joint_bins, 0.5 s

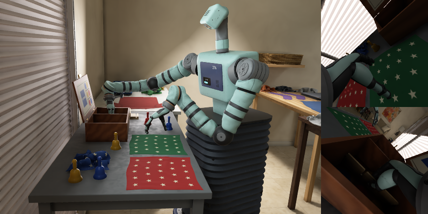R joints 41 52 -18 62 125 -97 -47, 533 -367 45, -3 7 -100, 29 96 6, 0, tips 13 31 104, 17 44 106, 4 44 104. L joints 26 -1 -40 118 30 -133 89, 405 -2 80, 0 0 -100, -100 0 0, 81, tips 13 10 103, 18 -89 104, 3 -89 105. Torso joints 215. Base. Camera 874 1062 478, -40 -88 -24, -91 41 3

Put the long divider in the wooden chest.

128 126 128 125 127 129 125 0 128 128 128 128 128 128 128 128 128 128 128 128 128 128 128 128 255 128 128 128 128 128 128 128 128 128 128 128 128 128
